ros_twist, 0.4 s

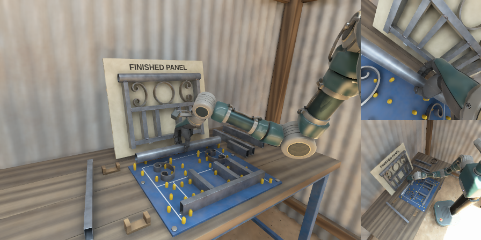R 540 -262 57, 0 -1 -100, 82 -58 1, 30, tips 15 24 125, 24 69 125, 6 69 126, -10 43 56, -22 42 51. Base. Camera 265 415 400, 37 -88 -30, -92 -40 3

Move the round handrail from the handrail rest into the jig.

twist: {linear: {x: 0.005, y: 0.008, z: -0.017}, angular: {x: 0.00, y: 0.00, z: 0.00}}
gripper: {position: 0.015}
thumb: {thumb_x: 0.000, thumb_y: 0.000, thumb_z: 0.000}
index: {index_x: 0.000, index_y: 0.000, index_z: 0.000}
middle: {middle_x: 0.000, middle_y: 0.000, middle_z: 0.000}
ring: {ring_x: 0.000, ring_y: 0.000, ring_z: 0.000}
little: {little_x: 0.000, little_y: 0.000, little_z: 0.000}
cmd_vel: {linear: {x: 0.000, y: 0.000}, angular: {z: 0.000}}
